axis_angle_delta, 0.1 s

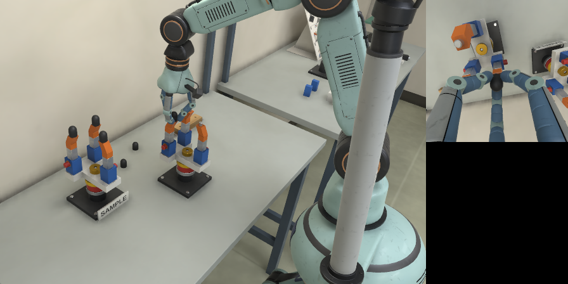R 443 111 1033, 1 0 -100, 70 72 1, 15, tips 0 -16 146, 13 7 146, -13 7 145. Base. Camera -138 848 1609, 43 -70 -57, -81 -58 11

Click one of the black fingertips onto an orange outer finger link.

position: 0.0 0.0 -0.3; rotation: -0.32 0.91 0.24 0.1; gripper: 2.0; thumb: 0.0 -0.4 0.0; index: 0.3 0.2 0.0; middle: -0.3 0.2 0.0
base: 0.0 0.0 0.0
